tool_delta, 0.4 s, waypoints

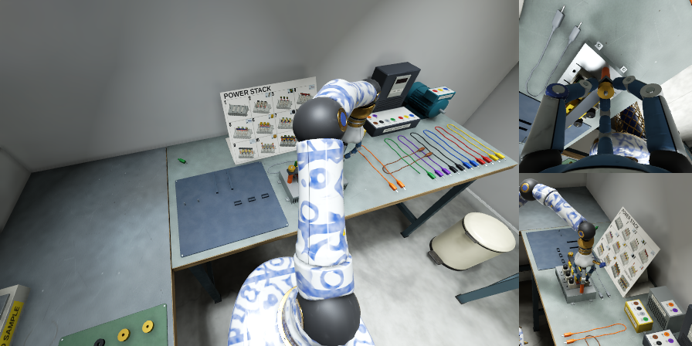R 306 567 577, 0 100 0, 50 0 -87, 26, tips 0 -21 146, 19 10 146, -19 10 146. Base. Camera 690, 0 76 65, 100 0 0

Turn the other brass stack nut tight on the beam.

R500501499500500388502t500500500i501501500m499501500 B501500500
